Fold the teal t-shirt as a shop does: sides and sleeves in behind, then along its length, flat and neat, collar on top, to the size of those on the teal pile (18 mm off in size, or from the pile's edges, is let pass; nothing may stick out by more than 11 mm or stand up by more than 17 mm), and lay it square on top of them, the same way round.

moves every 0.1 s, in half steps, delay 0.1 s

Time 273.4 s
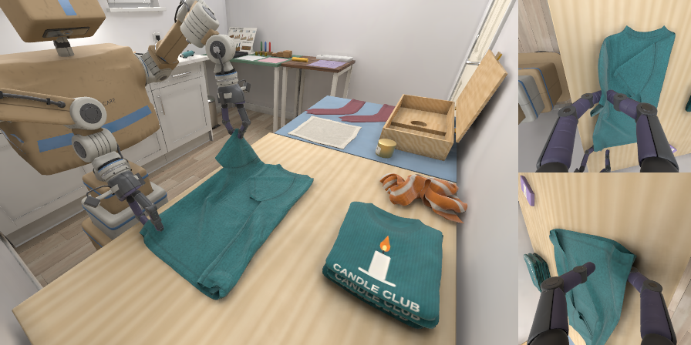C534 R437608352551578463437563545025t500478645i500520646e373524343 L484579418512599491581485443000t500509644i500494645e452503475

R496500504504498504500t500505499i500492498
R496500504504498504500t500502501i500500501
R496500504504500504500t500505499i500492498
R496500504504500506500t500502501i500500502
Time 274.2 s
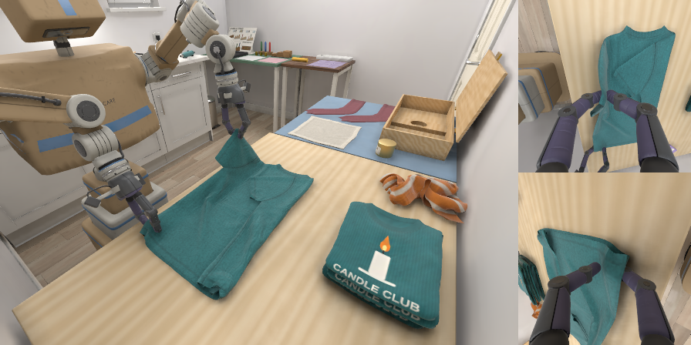C534 R435610353545583468432555548008t500487645i500511645e372524342 L484579418512599491581485443000t500509644i500494645e452503475

R496500502504500506500t500502500i500497499
R496498502504500504500t500511496i500485493
R496498504504500504500t500521489i500470482
Rt500524486i500467478
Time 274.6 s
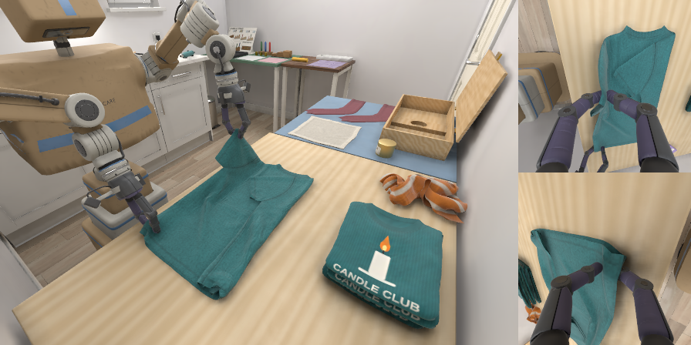C534 R435610353542586470430551549000t500490645i500507644e371524342 L484579418512599491581485443000t500509644i500494645e452503475

hold
Rt500523487
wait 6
R498494500502500502500
R498490498504500504500
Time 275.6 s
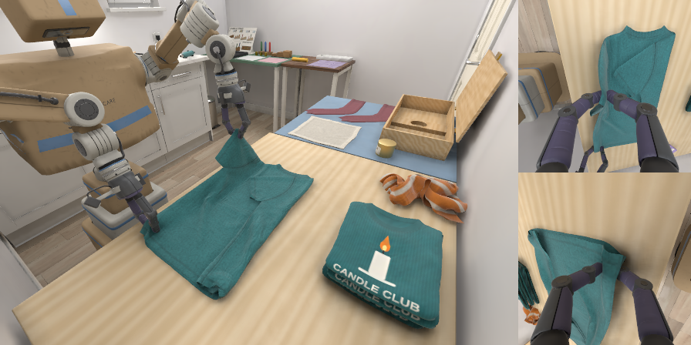C534 R435610354541587471429550550000t500491644i500507644e371524342 L484579418512599491581485443000t500509644i500494645e452503475

R498484494506500508500 L500496500
R500480492507500510500
R503478490509500513500 L502498498502500500500
R505476490509500515500 L502498498502500502500
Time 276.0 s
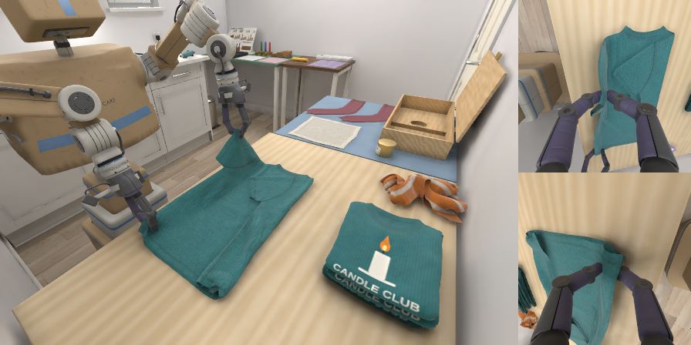C534 R435607352534591476426542552000t500491644i500507644e370522341 L485579417512599491581485443000t500509644i500494645e452503474

R507476488509500517500 L502496498
R509478489511500515500 L502496500
R511478487511500515500 L502498500
R513480485511500517500 L500498498502500502500
